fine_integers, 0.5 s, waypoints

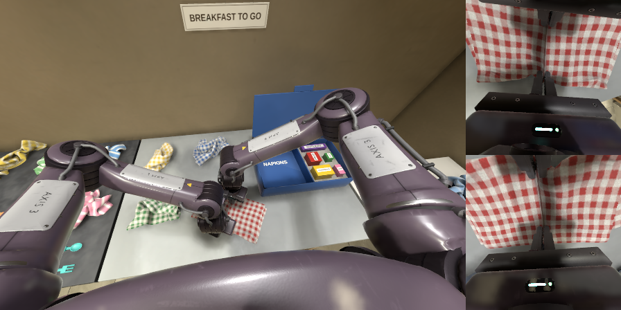R 388 -44 13, 0 0 -100, 49 87 0, 2. L 298 6 15, 18 -10 -98, -49 -87 0, 4. Base. Head -8 52. Camera 129 -11 670, 61 -9 -79, -14 -99 0
38752,-4384,1346,7997,30363,37,209,29830,621,1540,29741,-7785,3120,404,0,0,0,-1393,9057

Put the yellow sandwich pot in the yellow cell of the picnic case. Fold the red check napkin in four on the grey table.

38762,-4465,2905,8046,30561,103,462,29839,663,3071,29738,-7786,3119,0,3,-22,2,-1393,9050
